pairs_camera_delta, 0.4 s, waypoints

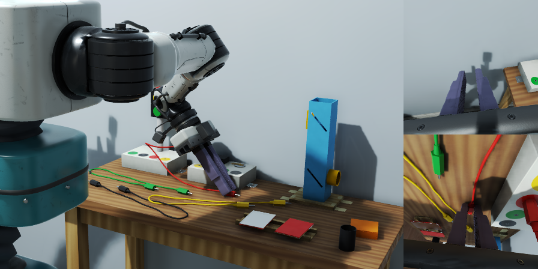R 60 126 1374, 53 84 -12, 52 -21 83, 13. L -365 -115 1593, 36 46 81, 87 15 -47, 20. Base. Camera 493, 2 -97 -26

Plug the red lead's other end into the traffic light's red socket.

R: position x=-4 y=-6 z=+1 rotation rx=+1.1 ry=+0.5 rz=+0.1 grip=-13 | L: position x=+0 y=+0 z=+0 | base forward=+0 left=+0 turn_left=+0.0
